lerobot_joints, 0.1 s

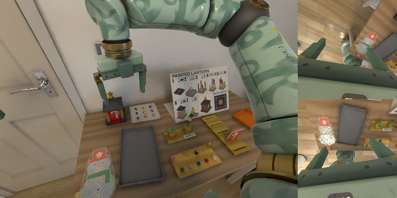R joints 134 34 -99 103 -99 114 -150, 456 -135 317, 0 0 -100, 0 -100 0, 110. L joints 134 38 -106 86 155 -118 85, 538 227 320, 0 0 -100, 0 -100 0, 110. Torso joints 253. Base. Head -32 38. Camera 176 -46 520, 67 -42 -62, -53 -85 0
{"right_j1.pos": 133.9, "right_j2.pos": 33.8, "right_j3.pos": -99.0, "right_j4.pos": 103.3, "right_j5.pos": -99.3, "right_j6.pos": 114.3, "right_j7.pos": -149.5, "right_grip.pos": 100, "left_j1.pos": 133.7, "left_j2.pos": 38.0, "left_j3.pos": -106.4, "left_j4.pos": 85.5, "left_j5.pos": 154.6, "left_j6.pos": -118.3, "left_j7.pos": 85.3, "left_grip.pos": 100, "t1.pos": 253.4, "forward.pos": 0.0, "left.pos": 0.0, "turn_left.pos": 0.0, "pan.pos": -32.0, "tilt.pos": 38.0}

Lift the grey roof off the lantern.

{"right_j1.pos": 134.3, "right_j2.pos": 35.7, "right_j3.pos": -99.0, "right_j4.pos": 104.9, "right_j5.pos": -99.5, "right_j6.pos": 114.8, "right_j7.pos": -145.6, "right_grip.pos": 90, "left_j1.pos": 132.6, "left_j2.pos": 37.0, "left_j3.pos": -105.3, "left_j4.pos": 86.4, "left_j5.pos": 152.0, "left_j6.pos": -115.7, "left_j7.pos": 85.3, "left_grip.pos": 92, "t1.pos": 253.4, "forward.pos": 0.0, "left.pos": 0.0, "turn_left.pos": 0.0, "pan.pos": -32.1, "tilt.pos": 38.0}
